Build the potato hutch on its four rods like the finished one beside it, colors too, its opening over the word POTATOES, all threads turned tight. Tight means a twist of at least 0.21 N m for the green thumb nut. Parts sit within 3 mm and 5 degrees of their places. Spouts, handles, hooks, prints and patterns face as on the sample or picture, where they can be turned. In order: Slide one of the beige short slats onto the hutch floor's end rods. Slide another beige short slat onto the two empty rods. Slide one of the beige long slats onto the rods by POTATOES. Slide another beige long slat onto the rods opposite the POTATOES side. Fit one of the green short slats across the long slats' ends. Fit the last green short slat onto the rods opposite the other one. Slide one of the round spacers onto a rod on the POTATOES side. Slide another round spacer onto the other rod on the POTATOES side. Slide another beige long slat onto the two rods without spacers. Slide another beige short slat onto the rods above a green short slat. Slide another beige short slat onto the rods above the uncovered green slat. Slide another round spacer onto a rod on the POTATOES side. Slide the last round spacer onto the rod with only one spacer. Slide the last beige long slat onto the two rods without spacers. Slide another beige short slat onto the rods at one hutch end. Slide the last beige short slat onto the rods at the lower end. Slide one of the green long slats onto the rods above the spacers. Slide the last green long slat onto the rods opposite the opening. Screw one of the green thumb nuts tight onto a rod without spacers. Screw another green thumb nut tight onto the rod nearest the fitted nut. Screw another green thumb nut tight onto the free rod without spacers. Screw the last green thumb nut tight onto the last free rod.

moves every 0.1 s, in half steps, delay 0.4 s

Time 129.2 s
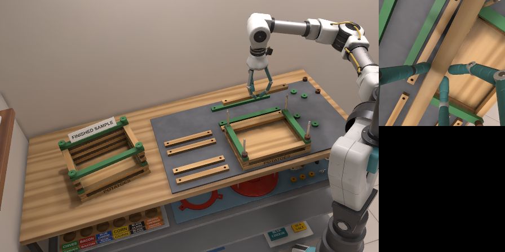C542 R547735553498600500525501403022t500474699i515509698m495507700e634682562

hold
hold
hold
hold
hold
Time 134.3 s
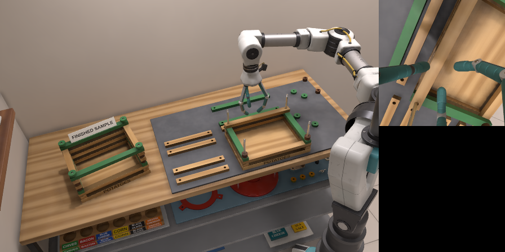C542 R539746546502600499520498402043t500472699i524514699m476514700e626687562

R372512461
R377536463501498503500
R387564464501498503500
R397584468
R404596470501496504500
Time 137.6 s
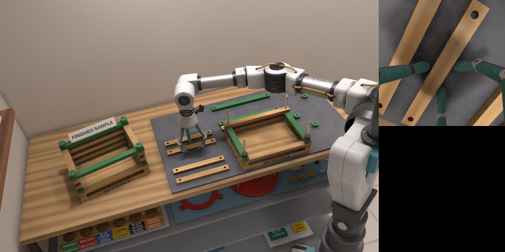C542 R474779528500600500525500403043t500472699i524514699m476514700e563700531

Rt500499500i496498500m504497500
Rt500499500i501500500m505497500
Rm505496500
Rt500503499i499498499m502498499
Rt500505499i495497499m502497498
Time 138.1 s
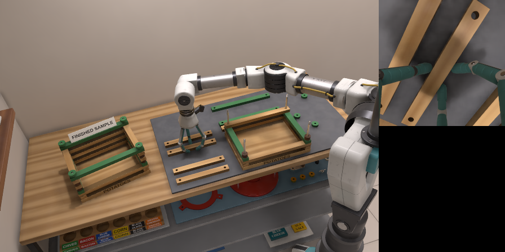C542 R474779528500600500525500403031t500477700i518511699m482511700e563700531

R501488498
R501472498i497498500
R503444497500496500500i500497500m502497499
R510416495500490500500
R520392492500482500500
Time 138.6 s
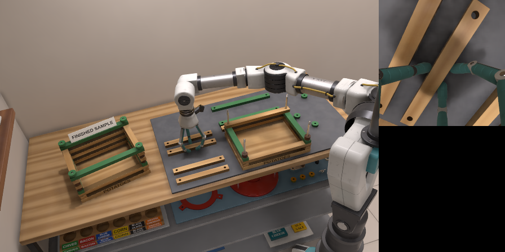C542 R474779528500600500525500403029t500476700i517510699m485510700e563700531

R532376492500472500500
R541370491500466500500
R544370490500460500500i497498499m503497499
R548374490500456500500
R555384488501448498500
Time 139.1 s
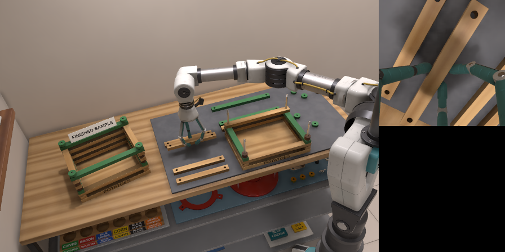C542 R475768528500600500530500405027t500476700i516510699m485510699e565694534

R564408487501442498500
R571440485499436497500
R576470484498434499500
R576488484498432499500i499497499
R576496484500430500500
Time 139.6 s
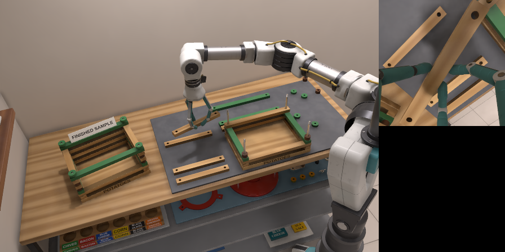C542 R484742526499600500556501417027t500476700i515510699m486509699e572681540

R576498484501430498500
R576498484501430498500
R576498484501430498500
R576498484500430500500
R574498484498432499500
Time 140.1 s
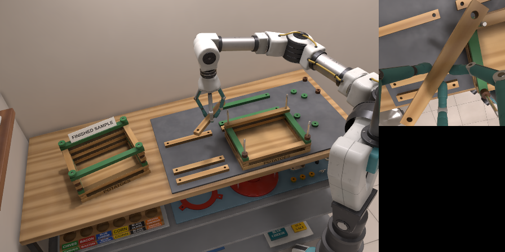C542 R499734524499600500588501453026t500476700i515510699m486509699e584679548

R567504485498440499500
R553512487498452499500
R535516491501466498500
R519512494
hold
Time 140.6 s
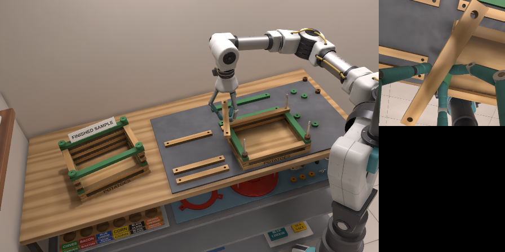C542 R515734521499600500600501502026t500476700i515510699m486510699e596680555

hold
hold
hold
R501502496501500504500
R501508496500500506500
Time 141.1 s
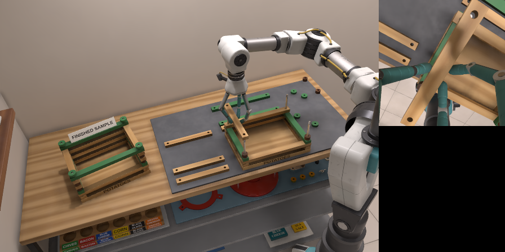C542 R523737520500600499597500525026t500476700i515510699m486510699e602682557

R503512497
R503512499501500504500
R501512498
R499510497
hold
hold
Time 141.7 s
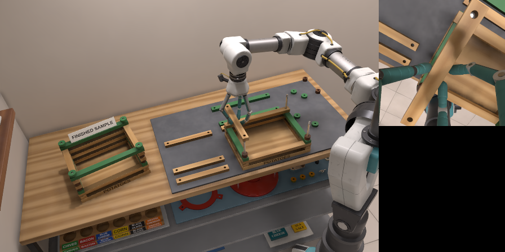C542 R523739520497600499597503525026t500476700i515510699m486510699e603684557

hold
R501498496
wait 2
R501502496
R499508496
R499514497
R501514498
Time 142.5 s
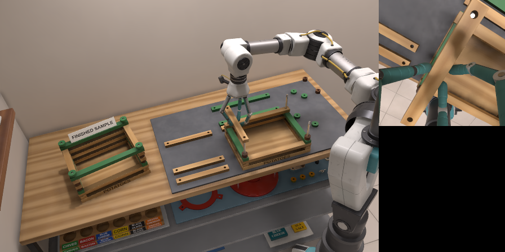C542 R523740520496600500597504525026t500476700i515510699m486510699e604685558

R501510496
hold
hold
hold
R499514497
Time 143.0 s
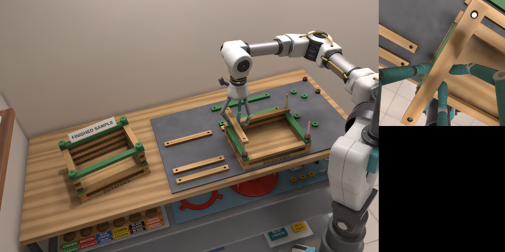C542 R523743520496600500597504525026t500476700i515510699m486510699e604686558

R501534498
R501558498
R501570498
R501566498
R499550497e506518502
R501528496e504508501
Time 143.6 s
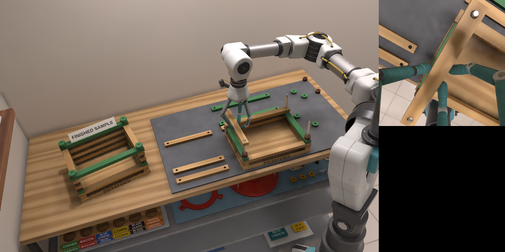C542 R523746520496600500597504525026t500476700i515510699m486510699e604687558

hold
hold
hold
Rt500503499i499499499m502498499
Rt500501500i500499500m501499500
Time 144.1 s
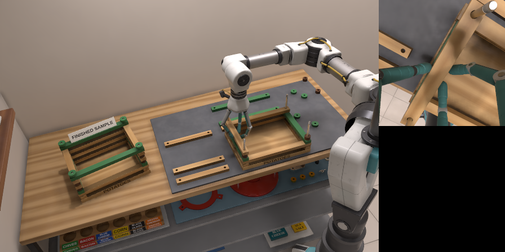C542 R523758520496600500597504525026t500476700i515510699m486510699e605692558

R499496497t500499500i501500500m499500500
Rt500499500i501501500m498501500
Rt500498500i502501500m498501500
Rt500498500i503501500m497501500
Rt500496500i506503500m494503500
Rt500498499i506503500m493503500
Rt500501500i505502501
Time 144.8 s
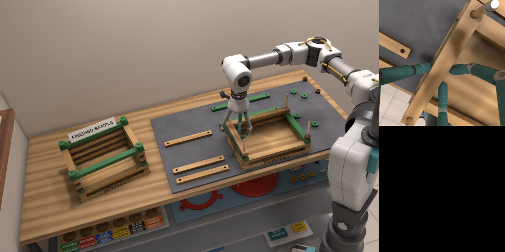C542 R523758520496600500597504525029t500474700i516510699m485510699e605692558

Rt500502500
R501496498m498500500
R501478498
R494454500500506500500
R472428507500524500500
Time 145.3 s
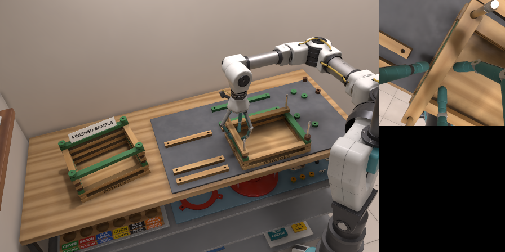C542 R523758520496600500597504525041t500472699i523514699m478514699e605692558

R447414517500546500500
R420414529498566499500
R405428534498580499500
R397464540498588499500
R392500540500592500500
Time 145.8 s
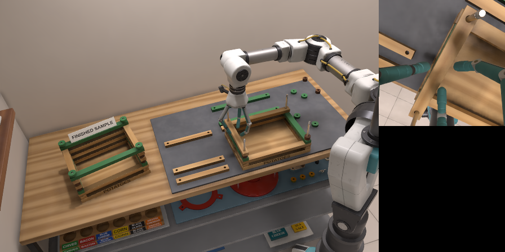C542 R521751521496600500598504518042t500473700i524514700m476514699e604690558

R397542540500590500500
R399570539500588500500
R404588536499584502500
R406594537499582502500
R407598535501580503500
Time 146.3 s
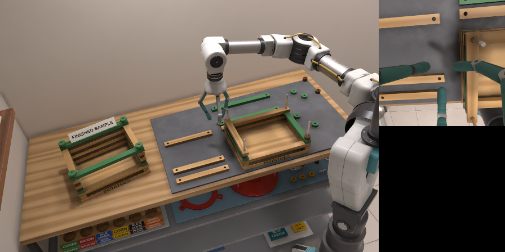C542 R500742529497600500592502460042t500473700i524514700m476514699e589683552

R410594534502576501500
R422580528502566501500
R441562522502552501500
R466536513501532503500
R485516505
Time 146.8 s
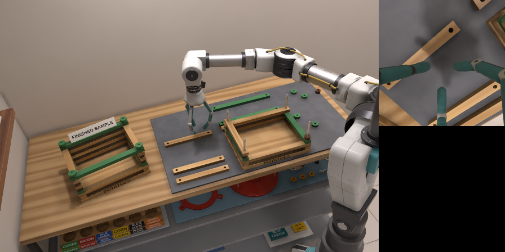C542 R480760537498600500552501415042t500473700i524514700m476514699e573690541

hold
hold
hold
R501510496
R501524496
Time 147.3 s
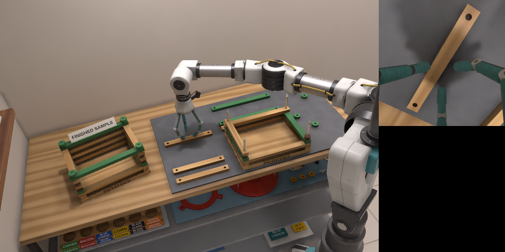C542 R470771541498600501525501403042t500473700i524514700m476514699e561695529

R501534496
R499534497
R499530497
R501526496
hold
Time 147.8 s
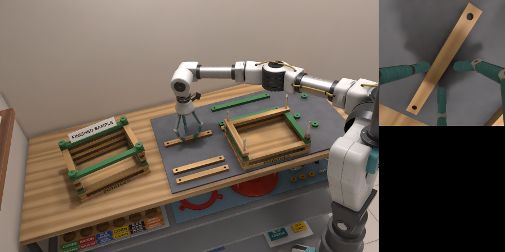C542 R470773541498600501526501403042t500473700i524514700m476514699e561696530

hold
R501500498
hold
hold
hold
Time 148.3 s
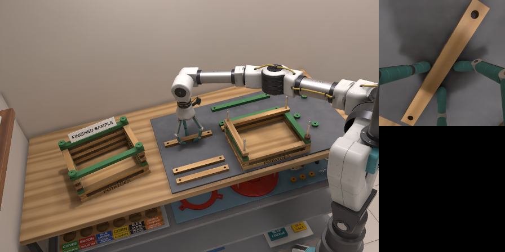C542 R470779541498600501526501403042t500473700i524514700m476514699e561700529

Rt500505500i495497500m504498500
hold
Rt500505500
Rt500506500i495497500m504498501
Rt500501500
Ri495497500m499500500
Rt500499499i494496499
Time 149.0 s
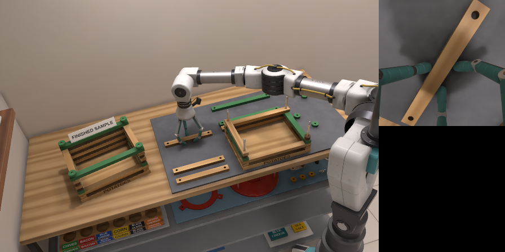C542 R470779541498600501526501403036t500476700i522513700m479512699e560700528

Ri494496499m498500499
Ri498498499
Rt500506499i496497499m505497499
R501488498
R501470496t500505499i496497499
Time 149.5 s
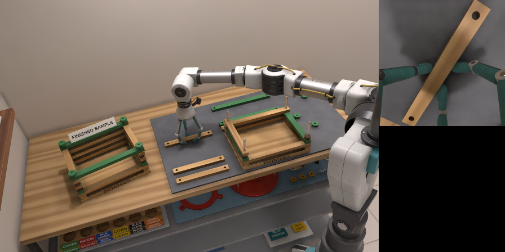C542 R470779541498600501526501403034t500477700i520512700m480512700e560700528

R510440497502498501500m502497499
R525412496502492501500
R546392495500484500500i498496498m501497499
R567384496500476500500
R580382495498470499500
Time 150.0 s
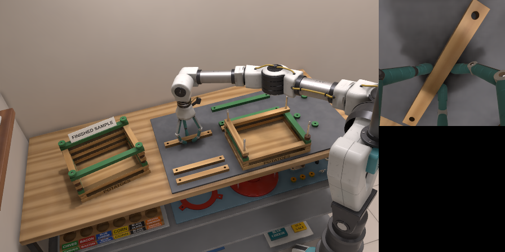C542 R470778541498600501526501403030t500478700i517511700m482512699e561699529

R587384493499466497500
R592386492499464497500i499496500m500497500
R594390493499464497500
R602404494501462498500
R613428493501458498500
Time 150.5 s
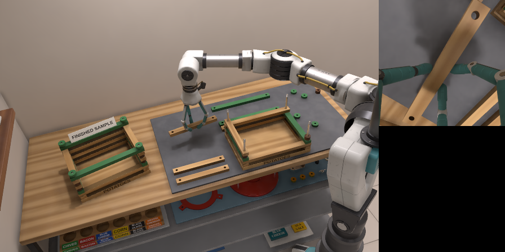C542 R479758541497600501537502407030t500477700i517511699m482511699e571690540

R622456492499454497500
R626478492499452497500
R628492492499450497500
R629496491499450497500
R629496491499450497500
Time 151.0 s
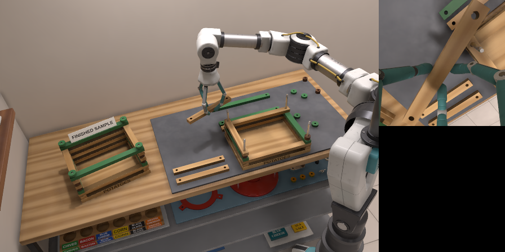C542 R500737540497600501561502420030t500477700i517511699m482511699e589681551

R629498491499452497500
R628498492499452497500
R628498492498452499500
R628498492500450500500
R629498491500450500500
